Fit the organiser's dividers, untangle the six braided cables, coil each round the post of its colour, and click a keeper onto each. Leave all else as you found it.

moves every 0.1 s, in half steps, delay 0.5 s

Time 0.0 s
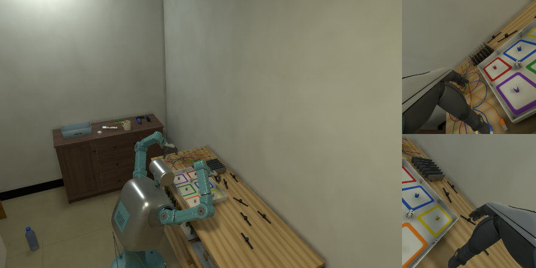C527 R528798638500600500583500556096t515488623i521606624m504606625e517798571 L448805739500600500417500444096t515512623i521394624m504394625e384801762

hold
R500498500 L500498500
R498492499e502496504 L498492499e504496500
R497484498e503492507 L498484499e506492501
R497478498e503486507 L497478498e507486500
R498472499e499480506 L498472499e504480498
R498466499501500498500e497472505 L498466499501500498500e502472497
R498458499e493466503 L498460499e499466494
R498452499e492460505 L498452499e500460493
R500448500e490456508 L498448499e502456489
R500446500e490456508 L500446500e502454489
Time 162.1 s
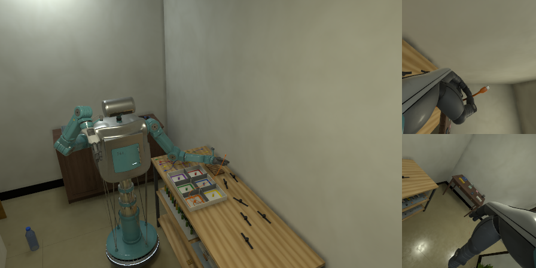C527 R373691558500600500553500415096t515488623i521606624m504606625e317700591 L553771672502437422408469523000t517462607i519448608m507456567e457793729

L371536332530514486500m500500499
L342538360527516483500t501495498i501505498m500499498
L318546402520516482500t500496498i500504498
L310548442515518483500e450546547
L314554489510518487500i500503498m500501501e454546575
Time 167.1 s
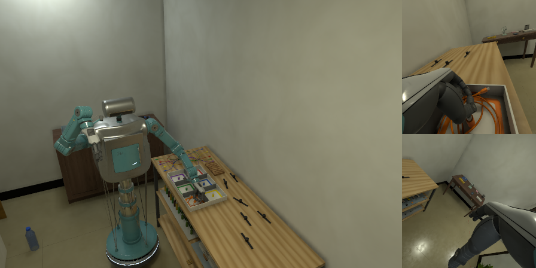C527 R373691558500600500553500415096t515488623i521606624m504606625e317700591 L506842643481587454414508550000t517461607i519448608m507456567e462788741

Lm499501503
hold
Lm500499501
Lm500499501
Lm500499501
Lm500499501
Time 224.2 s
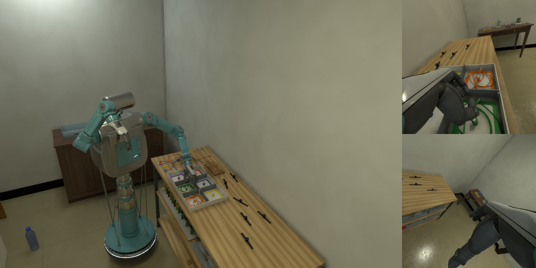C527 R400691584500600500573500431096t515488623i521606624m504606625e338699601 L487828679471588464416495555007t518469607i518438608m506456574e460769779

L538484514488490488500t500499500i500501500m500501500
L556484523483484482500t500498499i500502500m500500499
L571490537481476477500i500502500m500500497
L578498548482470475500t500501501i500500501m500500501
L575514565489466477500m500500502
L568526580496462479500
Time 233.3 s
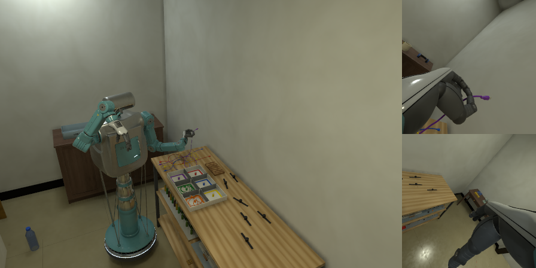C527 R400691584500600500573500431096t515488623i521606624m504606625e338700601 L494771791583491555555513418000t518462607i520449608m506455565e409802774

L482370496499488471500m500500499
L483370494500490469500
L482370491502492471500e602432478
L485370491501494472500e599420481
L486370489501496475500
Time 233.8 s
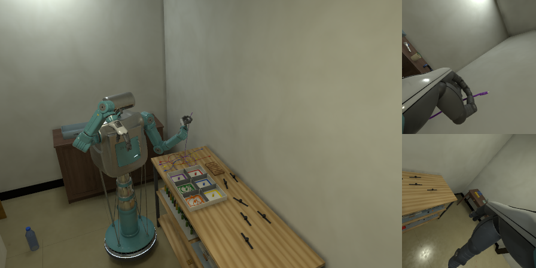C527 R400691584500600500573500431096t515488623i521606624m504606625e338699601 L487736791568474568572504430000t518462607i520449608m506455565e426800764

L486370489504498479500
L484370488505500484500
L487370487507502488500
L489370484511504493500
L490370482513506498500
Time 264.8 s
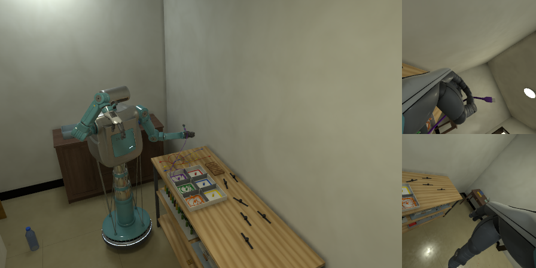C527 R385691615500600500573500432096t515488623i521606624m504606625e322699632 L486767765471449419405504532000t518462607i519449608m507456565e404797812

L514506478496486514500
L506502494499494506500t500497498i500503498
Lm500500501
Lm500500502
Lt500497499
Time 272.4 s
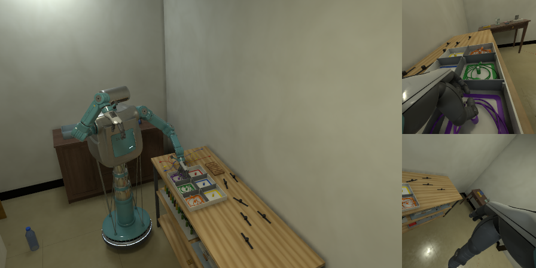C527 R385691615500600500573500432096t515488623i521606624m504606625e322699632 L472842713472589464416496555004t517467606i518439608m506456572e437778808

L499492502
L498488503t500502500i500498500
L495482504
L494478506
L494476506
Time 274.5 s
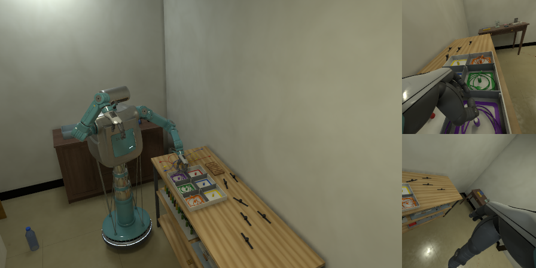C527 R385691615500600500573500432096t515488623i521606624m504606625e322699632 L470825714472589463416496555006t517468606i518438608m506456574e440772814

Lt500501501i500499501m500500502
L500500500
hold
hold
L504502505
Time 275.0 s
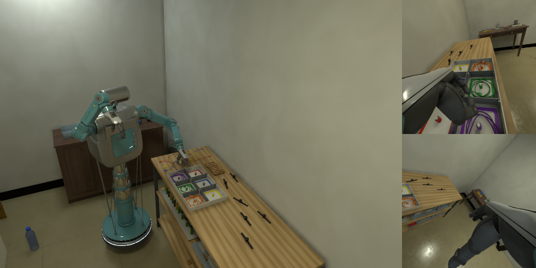C527 R385691615500600500573500432096t515488623i521606624m504606625e322699632 L470815715472589464416496555003t517466606i518440607m506457573e442767816

L509504515500498500500e494502510
L517508527500494500500e488506516
L523512540501492503500e484506523
L530514554502492504500e480504528
L536518567503490502500e476504535
L541518579504488500500e473502540
L543516590506486499500e471498543
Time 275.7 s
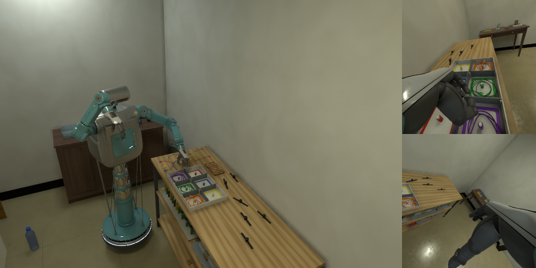C527 R385691615500600500573500432096t515488623i521606624m504606625e322699632 L472815716472589463416496554004t517467607i518439608m506456574e442767817

L548514602507486500500e467494546
L549510612508486498500e466490547
L548504621509486496500e467484550
L546498624511488493500e468478548
L546490624512488491500e470472545
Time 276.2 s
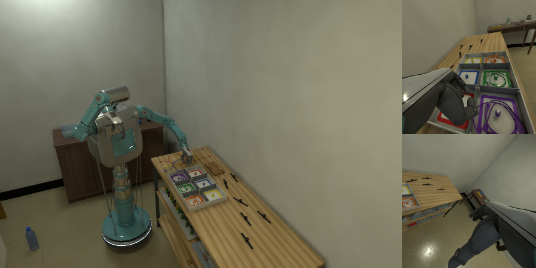C527 R385691615500600500573500432096t515488623i521606624m504606625e322699632 L481820736475589463411493545004t517467607i518439608m506456574e434768827

L542482622512490491500e472470542
L539476616512490491500e476468539
L536470606512492488500e479466534
L533466595512494488500e481464531
L528464585511496490500e487466525
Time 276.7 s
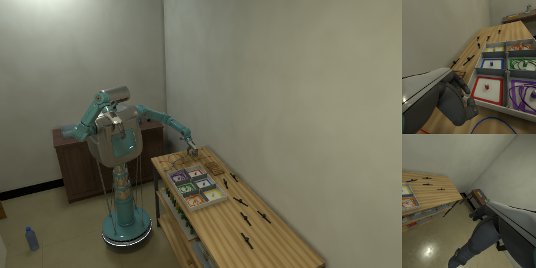C527 R385691615500600500573500432096t515488623i521606624m504606625e322699632 L493820767483593468406494533004t517467607i518439608m506456574e426763839

L523466570511498490500e490470520
L519470556510498492500e493474515
L514476542509500494500e496480510
L511482528505500496500e499486506
L505490515e500488504
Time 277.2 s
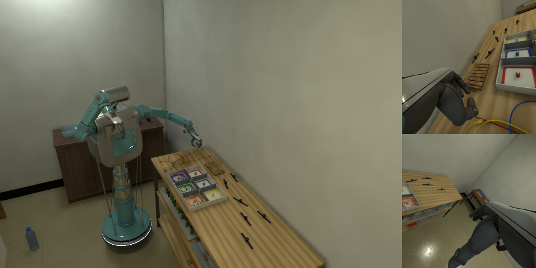C527 R385691615500600500573500432096t515488623i521606624m504606625e322699632 L501813792492597476404499527004t517467607i518439608m506456574e421756847

Le499496502
L500500500
hold
L500500500
hold
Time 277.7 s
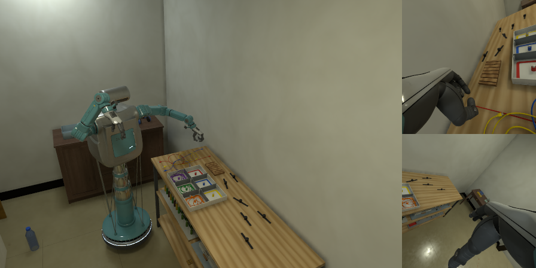C527 R385691615500600500573500432096t515488623i521606624m504606625e322699632 L506807804498598482404503527004t517467607i518439608m506456574e419750850

L500522500
L500558500
L500590500
L500608500
L500614500
L502612501
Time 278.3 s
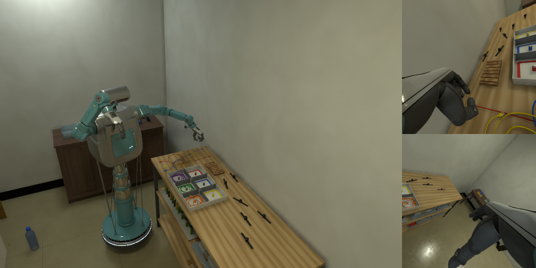C527 R385691615500600500573500432096t515488623i521606624m504606625e322699632 L506807805498598482404503527004t517467607i518439608m506456574e419750851

L499596502
L497574501
L498546499
L500524500
L500510500
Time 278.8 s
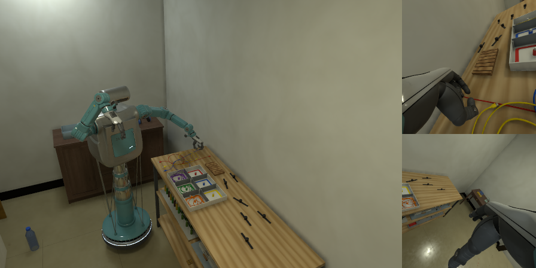C527 R385691615500600500573500432096t515488623i521606624m504606625e322699632 L506832805498598482404503527004t517467607i518439608m506456574e422755846

L500504500
hold
hold
hold
L501502503
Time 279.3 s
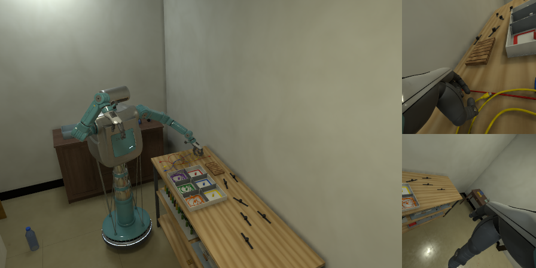C527 R385691615500600500573500432096t515488623i521606624m504606625e322699632 L506846805498598482404503527004t517467607i518439608m506456574e423766840

L502506504
L504510505502498501500
L503510507
L503510507
L501510506
L502510504
L503512502
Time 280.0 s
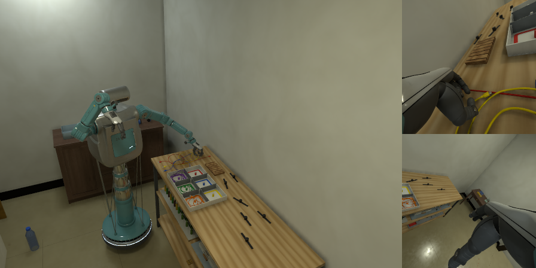C527 R385691615500600500573500432096t515488623i521606624m504606625e322699632 L506847805498598482404503527004t517467607i518439608m506456574e423766839

L502512501
L500512500
L500510500
L500512500
L500510500
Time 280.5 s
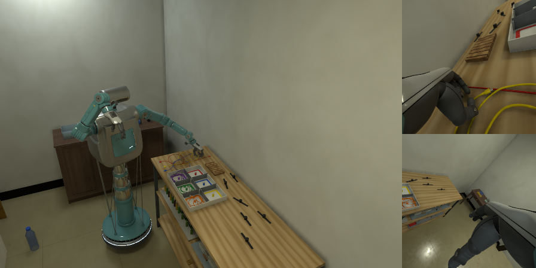C527 R385691615500600500573500432096t515488623i521606624m504606625e322699632 L507850807497598483403502526004t517467607i518439608m506456574e424769837

L500500500
hold
hold
hold
hold
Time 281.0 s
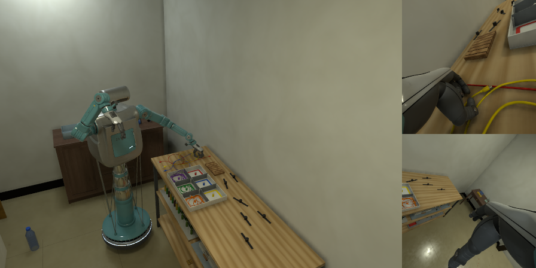C527 R385691615500600500573500432096t515488623i521606624m504606625e322699632 L507852807498598483403502526004t518467606i518439608m506456574e424771835

hold
Lt500498500i500503500
Lt500495500i500505500
Li500505500
Li501505500
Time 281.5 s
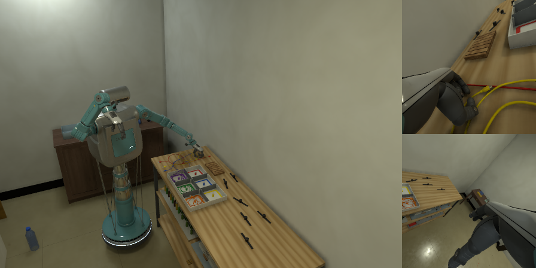C527 R385691615500600500573500432096t515488623i521606624m504606625e322699632 L507852807497598483403502526004t518467606i518439608m506456574e424771835

Li501505499
Lt500499500i501505499
Lt500498500i501505499
L500502500t500497500i500504499
Lt500496500i500505499
Lt500500499i500501499
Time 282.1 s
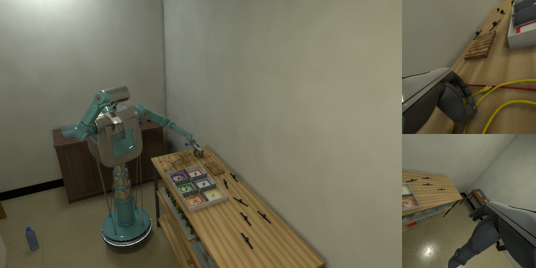C527 R385691615500600500573500432096t515488623i521606624m504606625e322699632 L507852807497598483403502526000t518462606i519446608m506456574e424771835

Lt501497498i501503498m500500499
Lt501496497i501504497m500500497
L498502499
Lm500500497
Lt500497499m500500497
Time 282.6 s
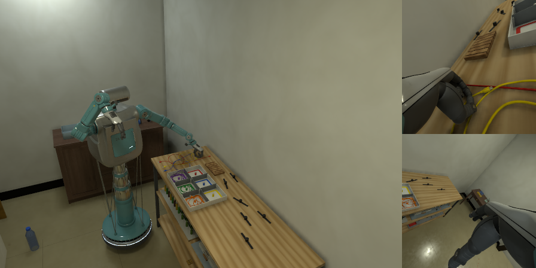C527 R385691615500600500573500432096t515488623i521606624m504606625e322699632 L507852807498598483403502526000t517461607i519449609m506456574e424771835

Lm500500497
Lt500496498m500500497
Lm500500497
Lm500500497
Lm500499498
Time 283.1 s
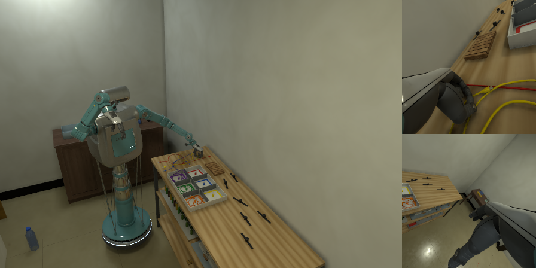C527 R385691615500600500573500432096t515488623i521606624m504606625e322699632 L507852806498598483403502526000t518462606i519449608m506456570e424771835

L499494502502496497500m500499498
L497484501508492491500
L496466500495484490500
L492446498468474492500
L487426499443464498500e457474547
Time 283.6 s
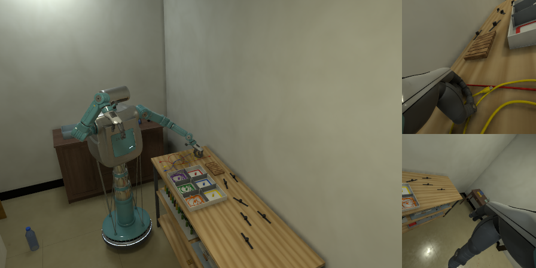C527 R385691615500600500573500432096t515488623i521606624m504606625e322699632 L507852806497598483403502526000t518462606i519449608m507456566e424771835

L479408496429456505500
L473390495419450514500
L464380494414450522500
L460378492411454527500
L461378490405460528500
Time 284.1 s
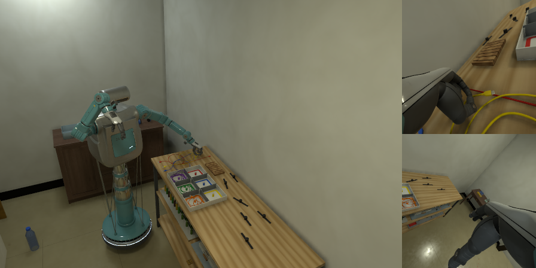C527 R385691615500600500573500432096t515488623i521606624m504606625e322699632 L506844806507596471401510511000t518462606i519449608m507455564e420767841

L464376490400466525500
L466376491392472518500
L469376490389478509500
L471374487388480499500
L473372486401482486500
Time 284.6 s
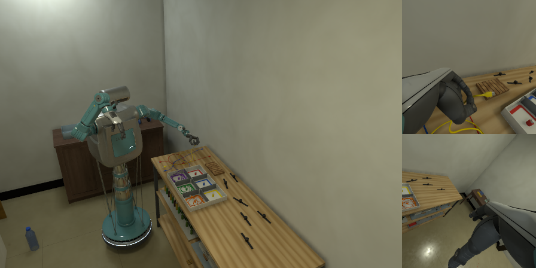C527 R385691615500600500573500432096t515488623i521606624m504606625e322699632 L498814802519555419406485468000t518462606i519449608m507455564e402762852

L478372486420482474500
L480372487437486466500e488572408
L481372488450492460500
L483372490458500458500
L484370488466508456500
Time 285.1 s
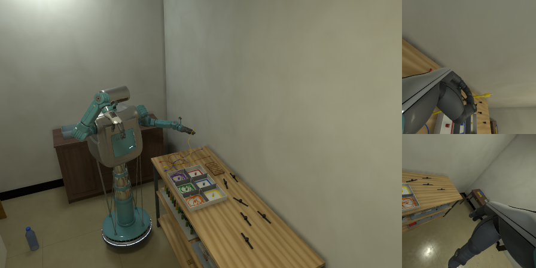C527 R385691615500600500573500432096t515488623i521606624m504606625e322699632 L490775799538465415415451483000t518462606i519449608m507455564e378782840

L484370488475516457500
L486372489484522457500
L487372490491526457500e602488495
L488370488497528456500e617478490
L488370485498530457500e623466487
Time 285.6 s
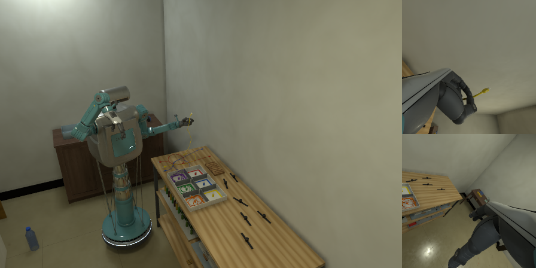C527 R385691615500600500573500432096t515488623i521606624m504606625e322699632 L484740797520422441403478496000t518462606i519449608m507455564e383797819

L487370483500530458500e628452483
L487370483501530461500e627438480
L489370484501526463500e622426474
L489370484499522467500e611416472
L487370483499518471500e598408478
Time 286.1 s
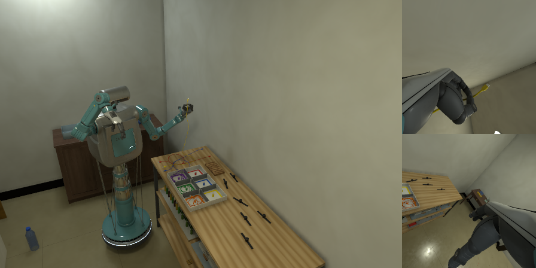C527 R385691615500600500573500432096t515488623i521606624m504606625e322699632 L480709795480418447402513517000t518462606i519449608m507455564e403795816

L486370480499514476500e586402475
L486370480500510481500e573398481
L485370479499508486500e558394493
L486370477501508491500e544392501
L486370477500506496500e538390488
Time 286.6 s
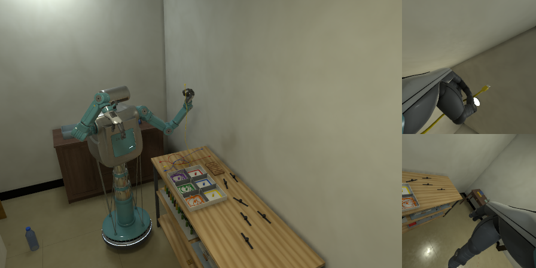C527 R385691615500600500573500432096t515488623i521606624m504606625e322699632 L475672790439433457421546540000t518462606i519449608m507455564e440774809

L487372476503506499500e528390485
L486372473502506504500
L485372472504506509500
L485372472505508515500
L485372472505512519500
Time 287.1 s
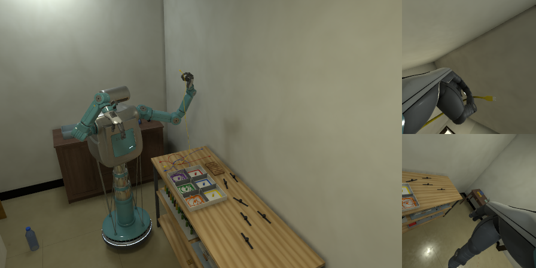C527 R385691615500600500573500432096t515488623i521606624m504606625e322699632 L471639784428443462431555547000t518462606i519449608m507455564e455745806

L486374470505514522500
L487380468507516523500
L486392470508516526500
L485412474510518530500
L489436484510520530500
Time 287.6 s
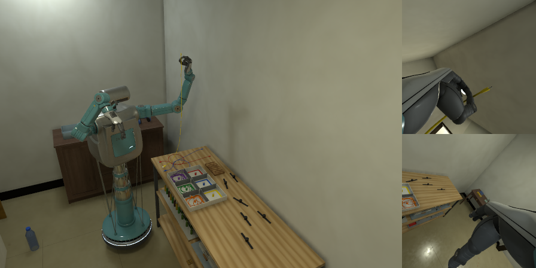C527 R385691615500600500573500432096t515488623i521606624m504606625e322699632 L468609778429440464432549554000t518462606i519449608m507455564e458722803

L495458490510520530500
L498476492509514524500
hold
L500498500501502506500
L500500500
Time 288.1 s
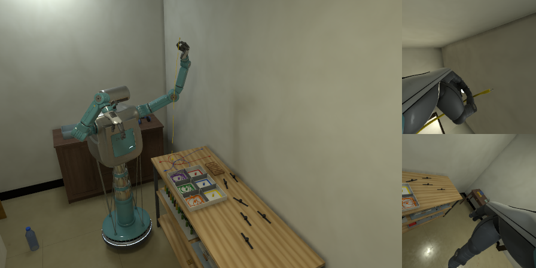C527 R385691615500600500573500432096t515488623i521606624m504606625e322699632 L464582772438428470432530567000t518462606i519449608m507455564e451695797

hold
hold
hold
hold
hold
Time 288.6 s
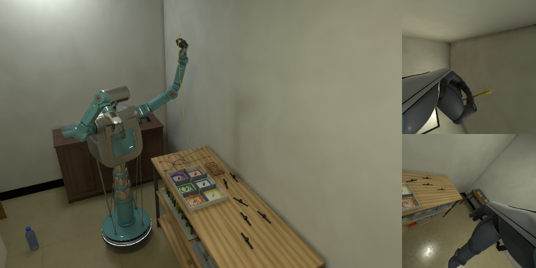C527 R385691615500600500573500432096t515488623i521606624m504606625e322699632 L464578771446421472435518574000t518462606i519449608m507455564e448689798

hold
hold
hold
hold
hold
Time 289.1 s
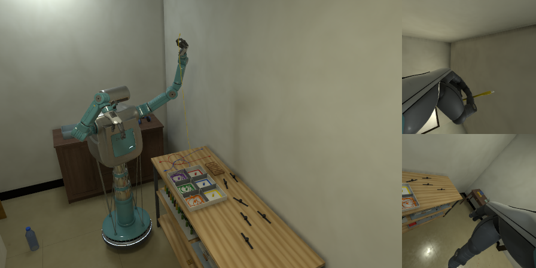C527 R385691615500600500573500432096t515488623i521606624m504606625e322699632 L464578771446421472435518574000t518462606i519449608m507455564e448689798

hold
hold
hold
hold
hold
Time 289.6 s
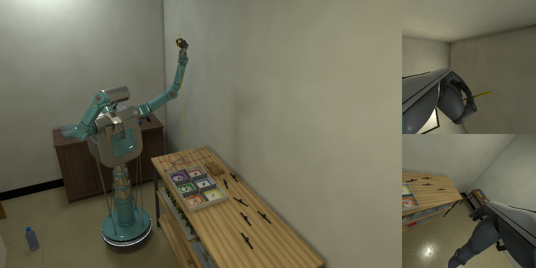C527 R385691615500600500573500432096t515488623i521606624m504606625e322699632 L464578771446421472435518574000t518462606i519449608m507455564e448689798

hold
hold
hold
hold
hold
